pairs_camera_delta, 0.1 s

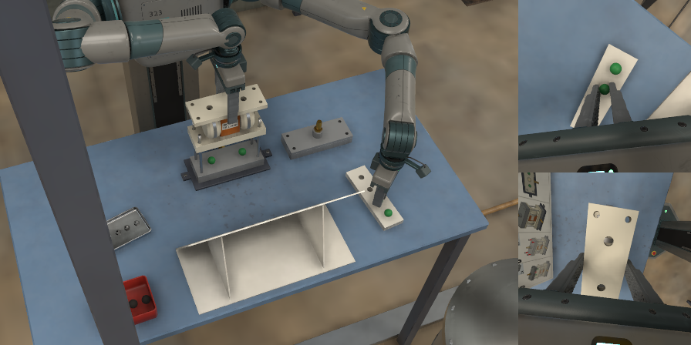R -82 -166 1721, -4 59 81, -36 -76 54, 75. L 323 69 1834, -4 59 81, -48 70 -53, 19. Base. Camera 2420, 3 -59 -81

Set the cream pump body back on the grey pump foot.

R: position x=-2 y=+26 z=+36 rotation rx=+0.0 ry=-0.1 rz=+0.0 grip=-25 | L: position x=+0 y=+0 z=+1 grip=-10 | base forward=+0 left=+0 turn_left=+0.0
